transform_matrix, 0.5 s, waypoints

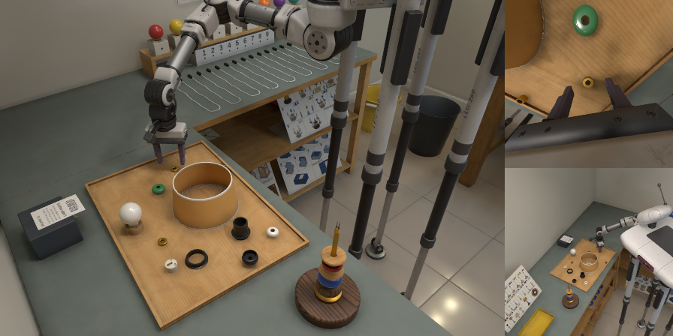R 708 26 52, 1 1 -100, 97 -23 0, 59. Base. Camera 580 1016 762, -10 -78 -61, -99 14 -3
matrix: 0.227 0.974 0.006 0.708 0.974 -0.227 0.006 0.026 0.007 0.004 -1.000 0.052; gripper: 0.059
base: 0.000 0.000 0.000

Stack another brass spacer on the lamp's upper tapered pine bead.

matrix: 0.226 0.974 0.008 0.708 0.974 -0.227 0.006 0.026 0.008 0.007 -1.000 0.046
